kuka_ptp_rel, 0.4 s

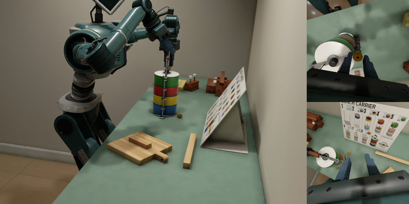R joints 98 59 -55 126 -83 91 37, 400 -177 353, 51 32 -80, 54 -84 0, 38. L joints 100 35 -78 117 -75 102 -122, 357 100 231, 0 1 -100, 46 89 0, 30. Torso joints 390. Base. Camera 602 -1523 590, -18 93 -32, 98 20 4

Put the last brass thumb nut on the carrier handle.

R: PTP_REL {A1 -7.55, A2 -1.39, A3 -1.60, A4 -1.13, A5 -0.50, A6 -7.80, A7 -14.53}
L: PTP_REL {A1 7.19, A2 2.48, A3 -1.39, A4 -2.04, A5 6.88, A6 -0.52, A7 1.16}
